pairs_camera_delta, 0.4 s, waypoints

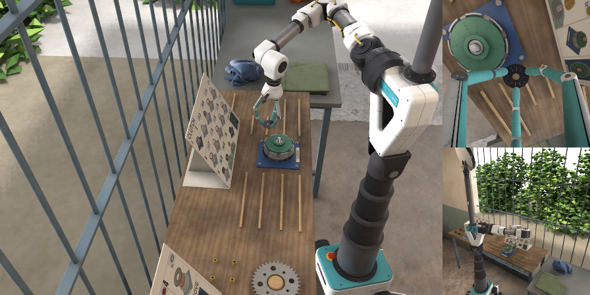R 201 -106 1777, -1 72 69, -48 -61 63, 40, tips 0 -25 199, 22 13 199, -24 13 200. Base. Camera 1257, -5 -73 -68

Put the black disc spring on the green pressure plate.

position x=+32 y=+44 z=-68 rotation rx=-0.8 ry=+3.6 rz=-1.1 grip=-15 thumb thumb_x=+0 thumb_y=+15 thumb_z=-4 index index_x=-20 index_y=-12 index_z=-7 middle middle_x=+22 middle_y=-12 middle_z=-7 | base forward=+0 left=+1 turn_left=+0.0
